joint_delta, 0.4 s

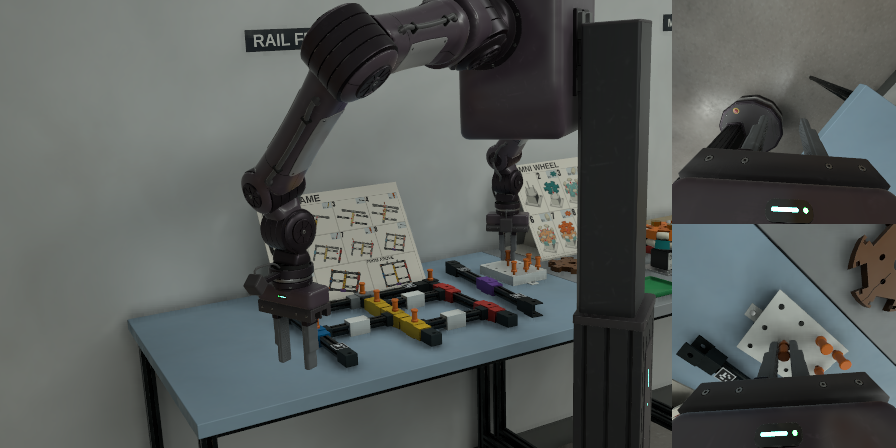R joints 17 73 -65 54 -42 11 -29, 268 -640 54, 0 0 -100, -99 -17 0, 15. L joints 57 85 -99 111 -50 -17 10, 300 394 152, 0 0 -100, 98 -17 0, 44. Torso joints 900. Base. Camera -315 1323 602, 48 -85 -21, -87 -48 -6

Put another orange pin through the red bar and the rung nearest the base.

R481588522643490474564485 L500500500499500500500500 B500500500
